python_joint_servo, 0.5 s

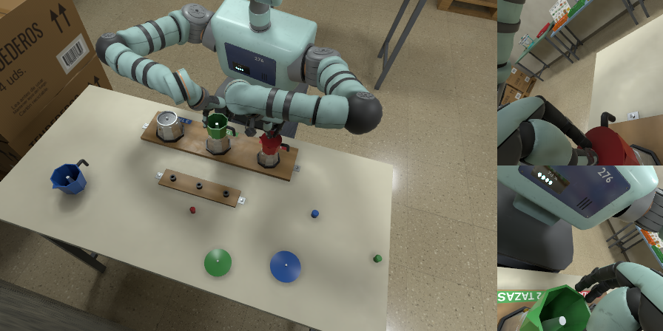R joints 102 44 -67 106 -77 92 91, 365 6 132, 1 0 -100, -81 59 0, 67, tips 7 -2 105, 21 79 105, 1 78 105. L joints 115 61 -84 123 -102 141 -10, 336 182 132, -1 2 -100, 74 -67 -3, 0, tips 12 -32 105, 13 -48 106, 5 -37 61. Torso joints 166. Base. Camera 884 355 821, -50 -22 -83, -46 89 4
right.servo_j([1.788, 0.776, -1.161, 1.849, -1.348, 1.606, 1.585])
right.gripper.move(0.067)
right.move_thumb(0.007, -0.002, 0.105)
right.move_index(0.021, 0.079, 0.105)
right.move_middle(0.001, 0.078, 0.105)
left.servo_j([2.002, 1.073, -1.458, 2.152, -1.773, 2.463, -0.171])
left.gripper.move(0.000)
left.move_thumb(0.012, -0.032, 0.105)
left.move_index(0.013, -0.048, 0.106)
left.move_middle(0.005, -0.037, 0.061)
torso.move(0.166)
base.move(0.000, 0.000, 0.000)

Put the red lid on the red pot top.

right.servo_j([1.951, 0.775, -1.303, 1.549, -1.400, 2.108, 0.787])
right.gripper.move(0.081)
right.move_thumb(0.013, -0.010, 0.103)
right.move_index(0.018, 0.088, 0.104)
right.move_middle(0.003, 0.089, 0.105)
left.servo_j([2.013, 1.073, -1.461, 2.148, -1.772, 2.471, -0.179])
left.gripper.move(0.002)
left.move_thumb(0.012, -0.030, 0.105)
left.move_index(0.013, -0.051, 0.106)
base.move(0.000, 0.000, 0.001)
